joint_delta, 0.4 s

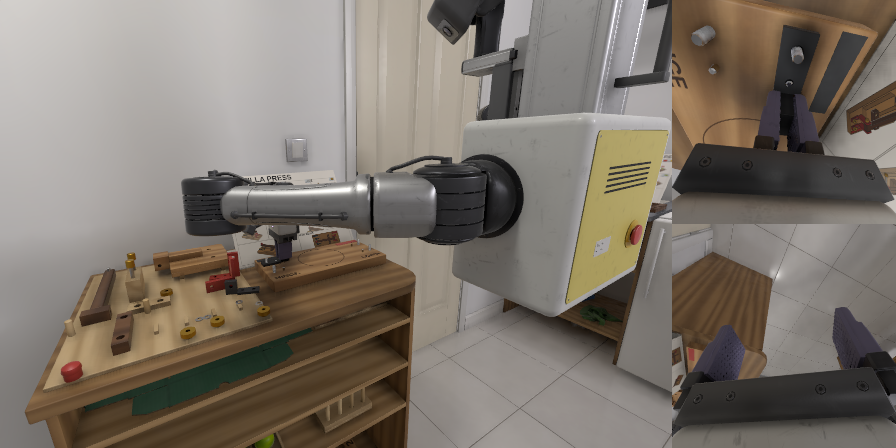R joints 118 75 -94 119 -72 107 -78, 388 -384 268, 0 0 -100, -82 -57 0, 94. L joints 88 51 -95 97 88 -83 -45, 548 300 56, 0 0 -100, 100 -1 0, 12. Torso joints 271. Base. Camera -252 589 367, 83 -49 -26, -51 -86 -2

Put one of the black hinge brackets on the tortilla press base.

L499500500500499501500515 B500500500
